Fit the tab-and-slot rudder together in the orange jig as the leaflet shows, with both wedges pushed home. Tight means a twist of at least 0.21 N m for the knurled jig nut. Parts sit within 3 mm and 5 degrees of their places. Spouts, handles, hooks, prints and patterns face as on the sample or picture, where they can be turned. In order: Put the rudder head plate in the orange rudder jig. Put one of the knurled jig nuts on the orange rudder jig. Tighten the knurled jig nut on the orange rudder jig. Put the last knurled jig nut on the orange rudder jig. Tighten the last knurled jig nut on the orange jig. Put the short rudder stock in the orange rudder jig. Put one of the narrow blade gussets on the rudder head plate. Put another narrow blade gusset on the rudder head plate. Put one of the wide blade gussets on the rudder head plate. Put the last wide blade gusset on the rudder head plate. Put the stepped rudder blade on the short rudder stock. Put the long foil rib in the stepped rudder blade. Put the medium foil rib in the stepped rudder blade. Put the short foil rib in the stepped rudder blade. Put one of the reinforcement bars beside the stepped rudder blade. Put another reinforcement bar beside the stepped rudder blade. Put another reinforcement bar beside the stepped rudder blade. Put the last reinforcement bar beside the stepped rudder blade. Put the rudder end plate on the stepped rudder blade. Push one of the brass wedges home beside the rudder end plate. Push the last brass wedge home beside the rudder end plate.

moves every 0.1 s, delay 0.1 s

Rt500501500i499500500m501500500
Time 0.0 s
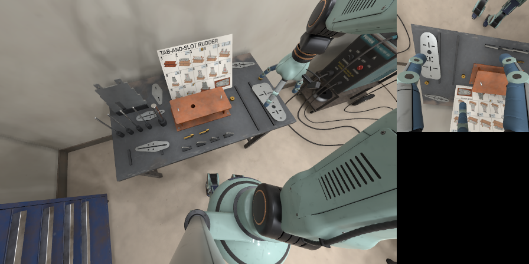C569 R578610338500600500400500505142t500418647i571541647m429541647e559507263

R501503501500503500500t500512500i490494500m510494500
R503507503499507500500
R507514507498514499500t500511499i491495499m509495499
R511521511497521499500t500503500i501501500m499500500
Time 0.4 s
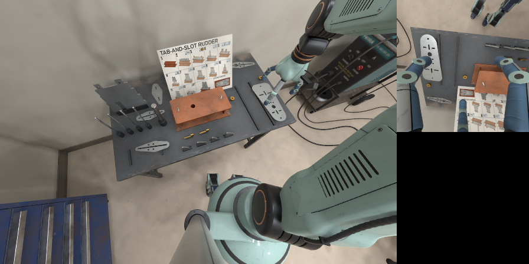C569 R579612339501600499401501512126t500429647i562535647m439535647e559508265

R514528513497528499500t500508502i486492502m514492502
R516532515496533499500t500499500i497498500m503498500
R517534516496534500500t500500499i498499499m502499499
R517534516496534501500t500499498i503502498m497502498
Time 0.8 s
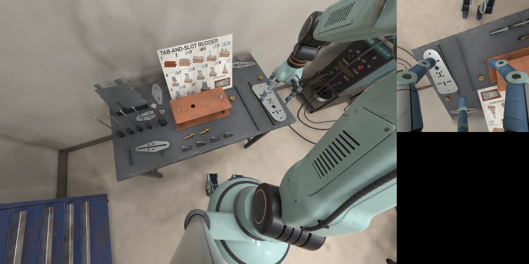C569 R585625345500600493415504553112t500433648i554531648m446531648e563514277

R517534516496535501500t500513501i483490500m517490500
R517534515497535501500t500501500i499499500m501500500
R517534515497535502500t500499500i503502500m497502500
R518534516497535503500
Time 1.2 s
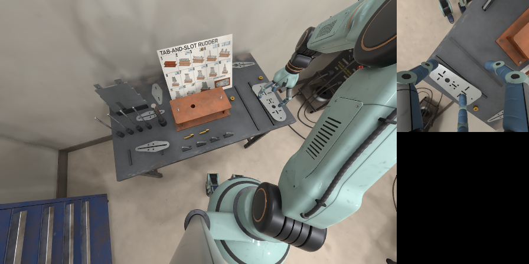C569 R593640352493599489453507588101t500438647i549528648m451528648e571525291

R518535516497535503500
R518534516498535503500
R517532514499533503500
R515530513500531503500
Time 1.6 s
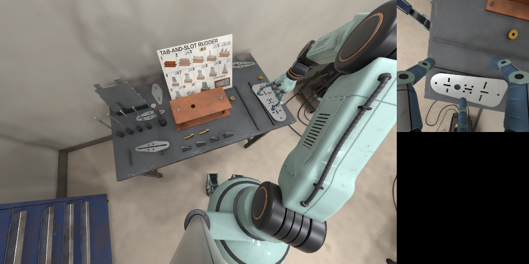C569 R600655359483598490504511599116t500434647i557533647m443533647e580539301

R513526511500527503500
R511522509500521502500
R507519506500514501500
R503517503501507501500
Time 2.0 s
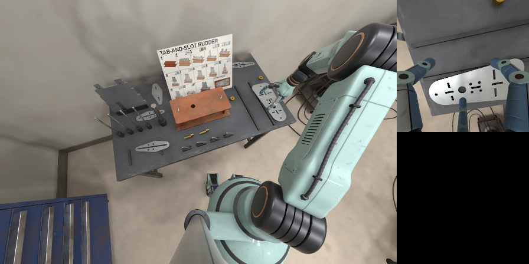C569 R605666363477597497539512591116t500434647i557533647m443533647e587549306

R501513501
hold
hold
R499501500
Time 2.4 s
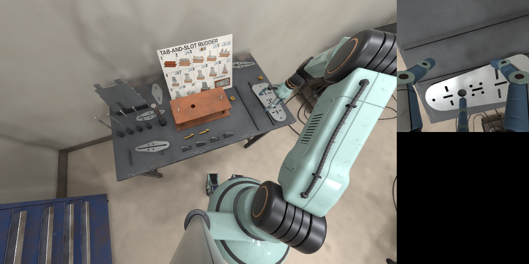C569 R606670364476597499542512590116t500434647i557533647m443533647e589552307

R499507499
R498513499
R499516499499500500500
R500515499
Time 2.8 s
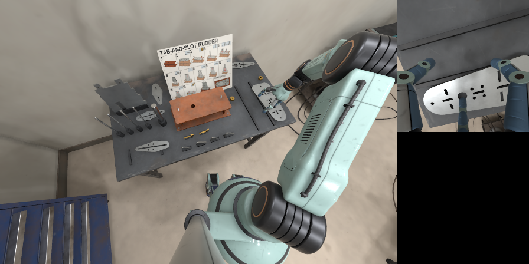C569 R605674363476597498542512590116t500434647i557533647m443533647e589553308

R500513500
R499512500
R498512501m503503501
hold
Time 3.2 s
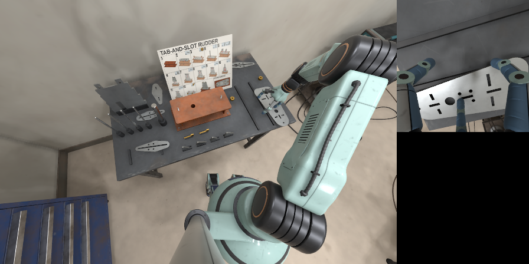C569 R606677364479598498543511590116t500434647i557533647m439528645e589556310

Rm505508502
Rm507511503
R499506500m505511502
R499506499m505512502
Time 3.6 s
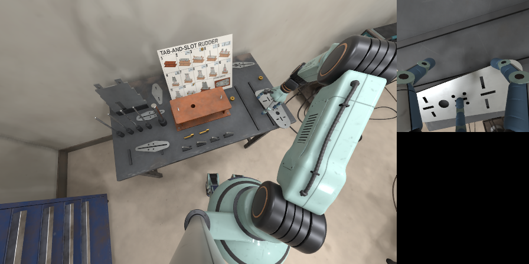C569 R606678364479598498543511589115t500434647i557533647m441526646e589556310

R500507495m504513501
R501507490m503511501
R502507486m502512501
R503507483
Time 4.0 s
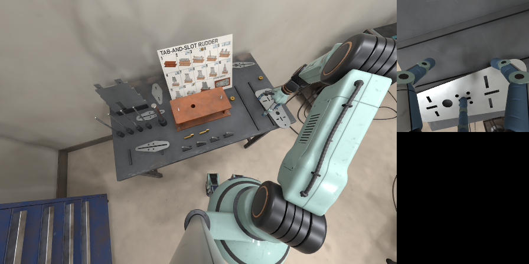C569 R606678361479598498543511590114t500434647i557533647m447535647e589555309

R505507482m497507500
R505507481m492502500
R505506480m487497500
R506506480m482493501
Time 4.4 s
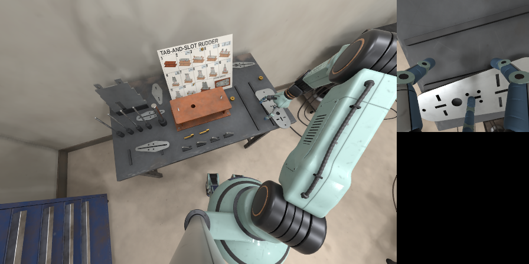C569 R608678354478598499542510590114t500434647i557533647m459549645e591551306

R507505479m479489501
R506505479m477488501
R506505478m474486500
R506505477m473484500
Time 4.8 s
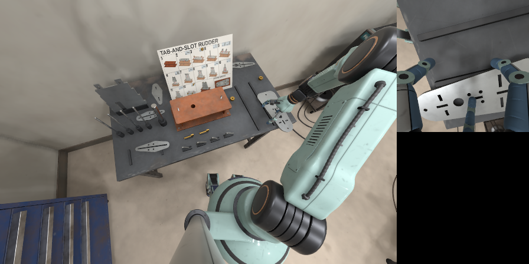C569 R611678347478598500541509591115t500434647i557533647m458550645e593549303

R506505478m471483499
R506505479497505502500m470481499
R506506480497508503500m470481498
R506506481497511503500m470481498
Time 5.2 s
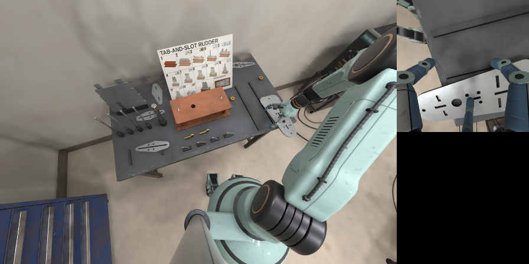C569 R613678340479598500542509590116t500434647i557533647m452545646e595546300

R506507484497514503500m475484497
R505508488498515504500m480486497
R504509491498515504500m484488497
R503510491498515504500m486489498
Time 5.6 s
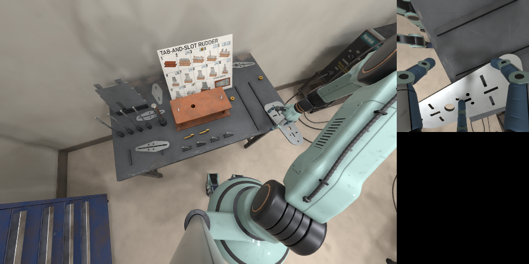C569 R616678336480598504556508582119t500434647i557533647m437533645e596544298

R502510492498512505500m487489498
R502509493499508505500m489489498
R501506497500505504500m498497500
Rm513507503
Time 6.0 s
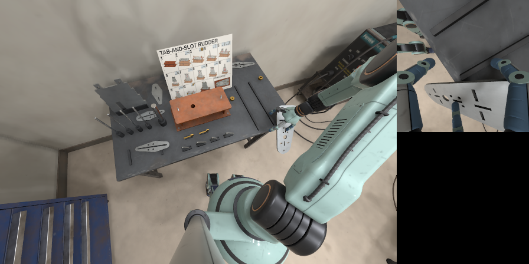C569 R617680334478597505566511574124t500434647i557533647m424521643e598545297

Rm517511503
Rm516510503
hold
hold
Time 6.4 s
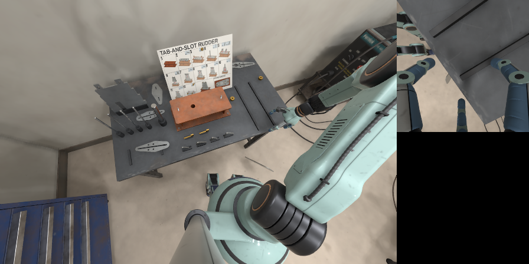C569 R617680334477597506567512573117t500434647i557533647m440532646e599545297

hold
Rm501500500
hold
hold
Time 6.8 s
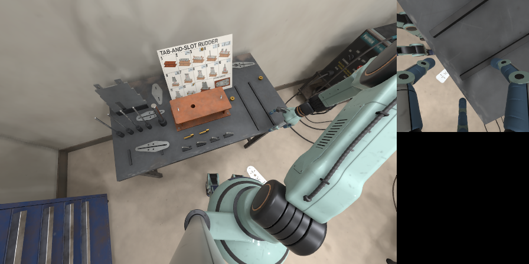C569 R617680334477597506567512573116t500434647i557533647m442533647e599545297

R500492500
R499484502500499500500
R495481513500495501500
R491482527499490501500
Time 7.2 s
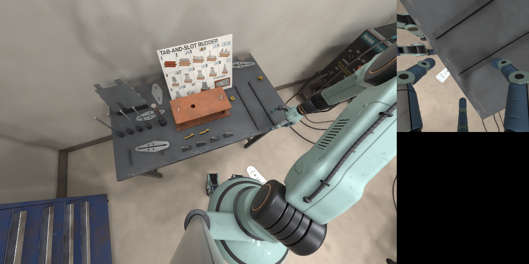C569 R616676335477597506566512574116t500434647i557533647m443533647e597543296

R488483539499486500500
R486485543500485500500
R486488539500486501500
R489493530500489501500
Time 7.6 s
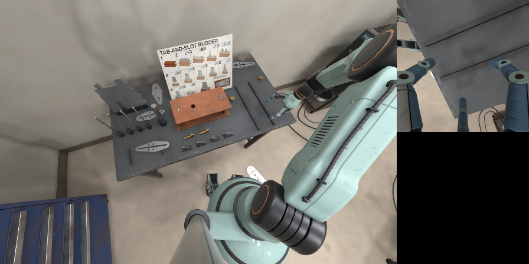C569 R611669351476597500550513586116t500434647i557533647m443533647e592544300

R494502517501494500500
R498509507501498500500
R500507502
R500502500500500500500
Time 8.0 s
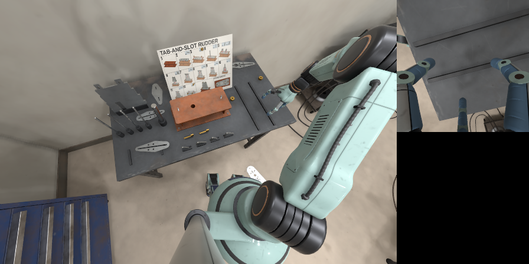C569 R608670357475597498542513590116t500434647i557533647m443533647e590549304

hold
hold
R500491500
R497484501500499500500t500505500i496497500m505497500
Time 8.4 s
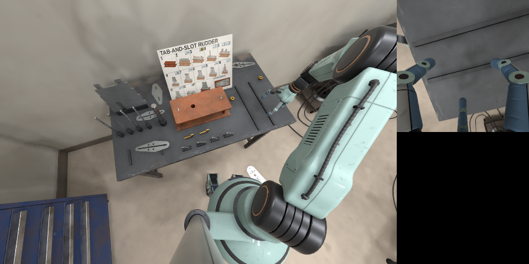C569 R608670357475597498542513590116t500434647i557533647m443533647e590549305

R481488507500497498500t500512500i491494500m510494500
R464497515500496495500i491494500m510494500
R453502521501494493500t500508500i491495500m510494500
R448504522501493493500t500504500i490495500m511494500
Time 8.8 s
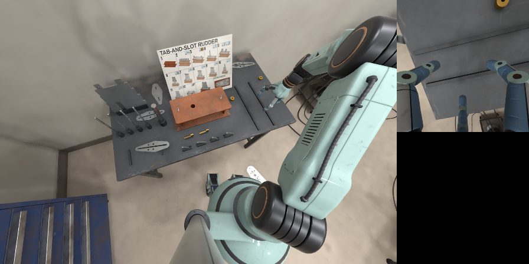C569 R598666362480598497539511592096t500445647i549528647m451528647e584546305

R447505521501493493500t500503500i490495500m511494500
R447505522502494493500t500505500i490494500m511494500
R447505523502494493500t500507500i490494500m511494500
R448506522502493494500t500511500i489494500m511494500
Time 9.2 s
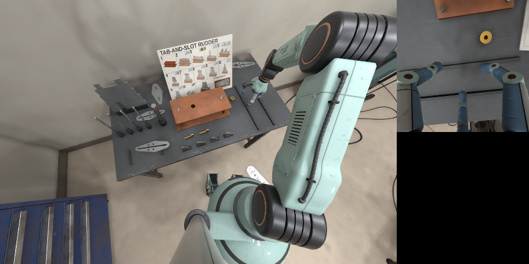C569 R575668371492600498530505595075t500450647i538522647m464521647e569546309

R455506518502494495500t500512500i489494500m510495500
R463507515502496495500t500512500i495497500m505497500
R478510509501497497500t500512500i495497500m503498500
R491512504t500505499i493496498m507496498
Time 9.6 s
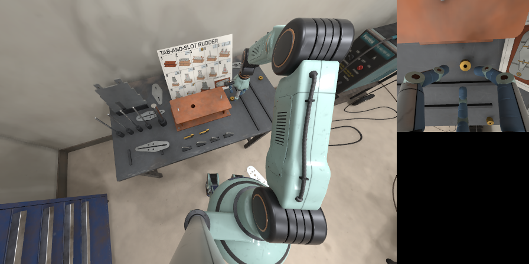C569 R557671379500600500522500597051t500463647i528517647m473516647e557549313

R499508501t500515495i477487490m521488491
Rt500505499i494496498m506497498
Rt500514496i486492494m513493494
Rt500495503i512507505m488507505
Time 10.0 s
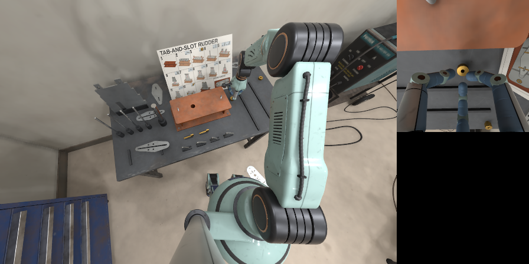C569 R556674379500600500522500598023t500475644i514509642m486508642e555552315

R500500500i511506504
Rt500492503
hold
hold
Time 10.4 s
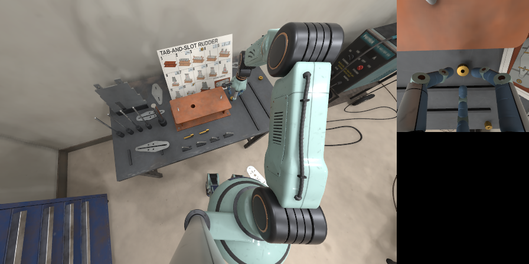C569 R556674379500600500522500598041t500471647i524514646m476514647e555552315

hold
R499506500
R498513499
R498516499
R499515500
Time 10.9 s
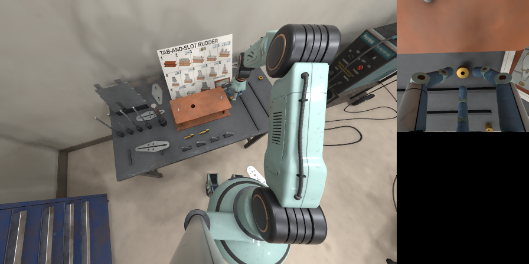C569 R556676379500600500522500598042t500471647i525515646m475515647e555554316

R500513500
R500510500
R500506500
hold
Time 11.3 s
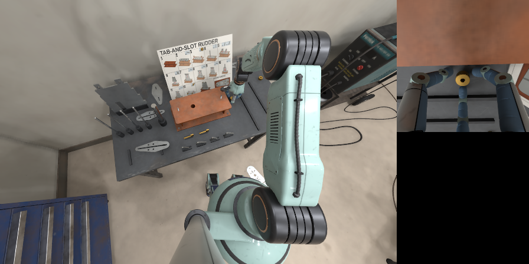C569 R556682379500600500522500598042t500471647i525515646m475515647e555557317

hold
hold
Rt500505500i496498500m505497500
hold
Rt500505500i496498500
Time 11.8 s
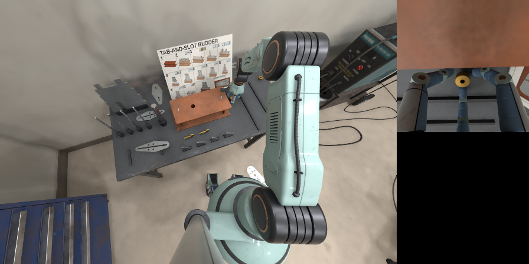C569 R556682379500600500522500598039t500473647i524514647m477514647e555558318

Rt500505500i496498500m505497500
Rt500505500i496498500m505497500
Rt500505500i496497500m505497500
Rt500505500i496497500m505497500
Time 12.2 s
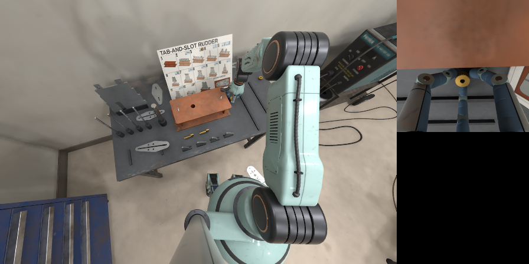C569 R556682379500600500522500598027t500479647i519511647m482511647e555558318

Rt500500499i496497500m500499499
Rt500502499i498499499m503497498
Rt500506497i494497497m507495496
Rt500508497i493496496m510494495
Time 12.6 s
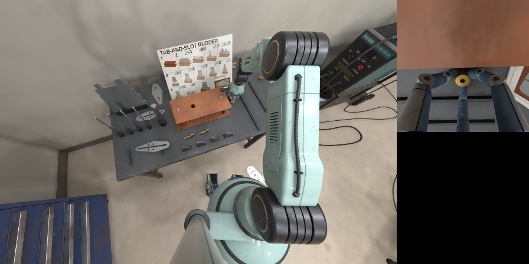C569 R556682379500600500522500598025t500479647i517510647m483510647e555558318

Rm510495496
hold
hold
R500489499m508494497
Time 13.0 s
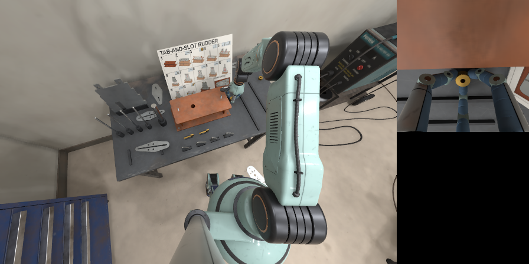C569 R556682379500600500522500598023t500480646i517509646m484510647e555558318

R502480497500502500500
R513481486500507500500
R526489474500513500500t500507497i492496496m508494495
R536495464500518500500t500508497i491496496m510493495
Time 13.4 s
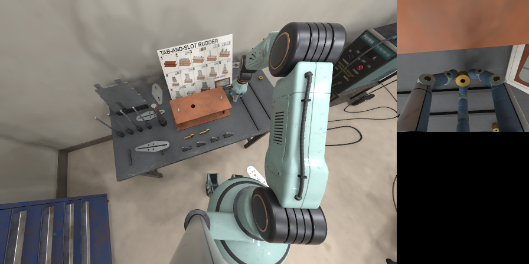C569 R560676375500600500529500596023t500480646i517509646m484510647e557552315

R541499457500521500500t500509496i490495495m511492494
R544501454500523500500i489495495
R544502455499523500500
R543502456499522499500
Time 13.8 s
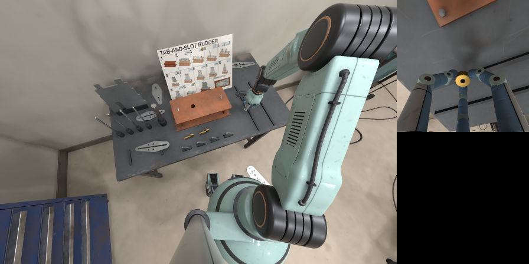C569 R577676357500600501558500582022t500481646i517509646m484510647e566542308

R543502455499522499500
R543502455499522500500
R543502455499522500500
R544502455500523499500
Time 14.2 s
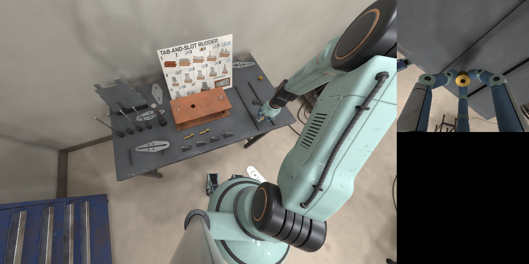C569 R596677337499600500581500558022t500481646i517510646m484510647e577537301

R543501455500523499500
R543501455499522500500
R544502455499522500500
R543502455499522499500
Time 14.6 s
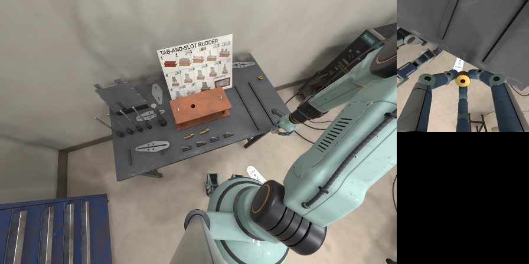C569 R616677318500600500596500527022t500481646i517510646m484510647e589535293

R543502455499522499500
R543502455500522500500
R543502456500522500500
R540502460499520499500
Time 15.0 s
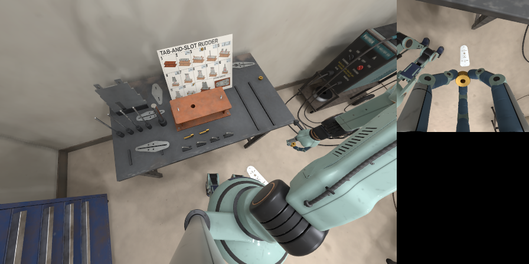C569 R634678298499600501600501494022t500481646i517510646m484510647e602535284

R534502465499518499500
R524501474499513499500
R515500484500508499500
R507500493
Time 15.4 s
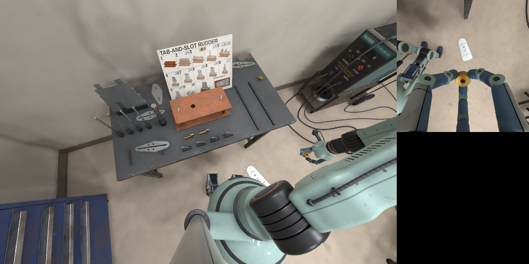C569 R647679285500600500596500471022t500481646i517510646m484510647e612536275

R502500498499501500500
hold
hold
hold
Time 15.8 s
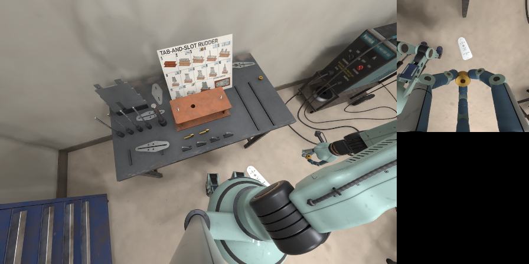C569 R649679283500600499595500469022t500481646i517510646m484510647e613537274

B499497500
B499492500
B498485500
B497480500
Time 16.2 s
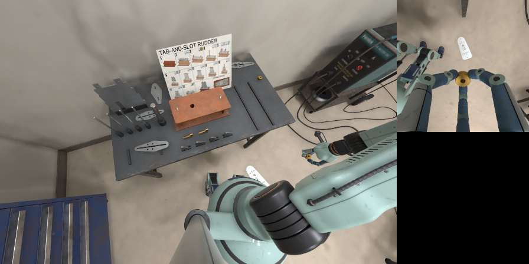C569 R649678283500600499595499469022t500481646i517510646m484510647e613537274

B496475500
B495471500
B494468500
B494466501
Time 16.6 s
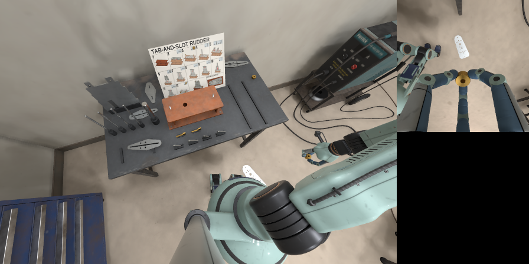C569 R649679283500600499595499469022t500481646i517510646m484510647e612537274

B494465501
B494464500
B495465500
B495468500
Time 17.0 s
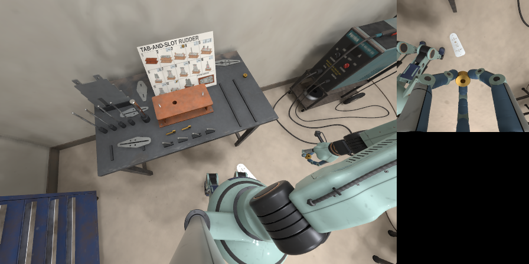C569 R649679283500600499595500469022t500481646i517510646m484510647e611537274

B495471500
B496476500
B497480500
Rt500509497i490494495m511491494 B497485500
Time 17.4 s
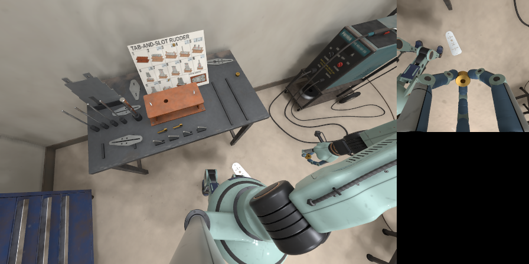C569 R648679284500600499595500469022t500481646i517510646m484510647e612537274

B498491500
hold
hold
hold
